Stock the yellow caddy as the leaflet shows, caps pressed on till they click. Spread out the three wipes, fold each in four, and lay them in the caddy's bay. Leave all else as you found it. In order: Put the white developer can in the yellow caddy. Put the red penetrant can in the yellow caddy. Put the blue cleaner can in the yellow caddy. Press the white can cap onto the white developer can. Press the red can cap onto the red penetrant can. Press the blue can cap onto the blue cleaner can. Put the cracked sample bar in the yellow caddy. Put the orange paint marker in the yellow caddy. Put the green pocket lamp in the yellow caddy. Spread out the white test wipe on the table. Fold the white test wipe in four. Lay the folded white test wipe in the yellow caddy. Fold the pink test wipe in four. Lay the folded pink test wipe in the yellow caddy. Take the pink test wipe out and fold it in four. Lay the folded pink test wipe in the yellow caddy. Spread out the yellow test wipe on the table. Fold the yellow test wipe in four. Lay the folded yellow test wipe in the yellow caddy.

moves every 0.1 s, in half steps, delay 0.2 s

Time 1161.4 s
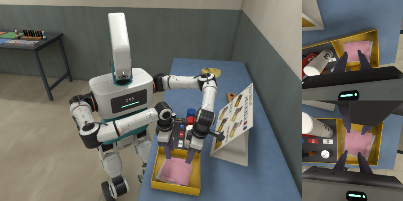C535 R522695422514599500472504404042e441643401 L544695415485599508472504404042e571632483

R493454496496498502500 L498452496495498501500
R496468495497498501500 L499466497497498501500
R497480498497498501500 L499482497
L499492497
L500498500
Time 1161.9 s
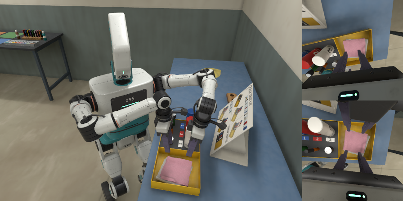C535 R520684420513599497474500403042e441637402 L543684414485599504474500403042e570628484

hold
hold
B500500499
B498500494
B495500483
B492500471
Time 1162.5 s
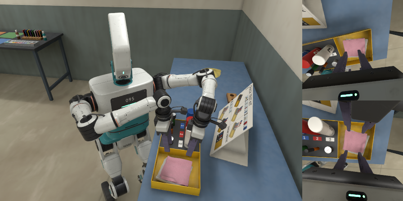C535 R519684420513599496474500404042e440637403 L542684414485599504474500404042e569628483

L497500498 B489500460
R498500499 B486501450
B483501442
R498498499 B481501435
L497498501 B480501429
